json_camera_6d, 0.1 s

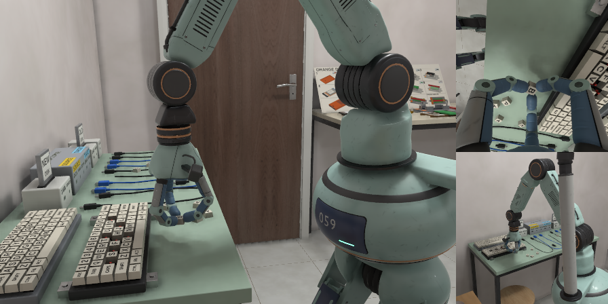R -90 128 704, 2 97 23, -100 2 4, 16, tips 0 -15 132, 14 8 132, -14 8 132. Base. Camera 1173, -2 -97 -23
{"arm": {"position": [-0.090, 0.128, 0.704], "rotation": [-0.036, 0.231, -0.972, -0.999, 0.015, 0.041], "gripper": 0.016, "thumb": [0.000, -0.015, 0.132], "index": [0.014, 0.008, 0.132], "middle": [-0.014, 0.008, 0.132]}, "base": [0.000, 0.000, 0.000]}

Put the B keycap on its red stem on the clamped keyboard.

{"arm": {"position": [-0.138, 0.124, 0.679], "rotation": [0.087, 0.228, -0.970, -0.996, 0.044, -0.080], "gripper": 0.000, "thumb": [0.000, -0.015, 0.131], "index": [0.011, 0.006, 0.131], "middle": [-0.012, 0.007, 0.131]}, "base": [0.000, 0.000, 0.000]}
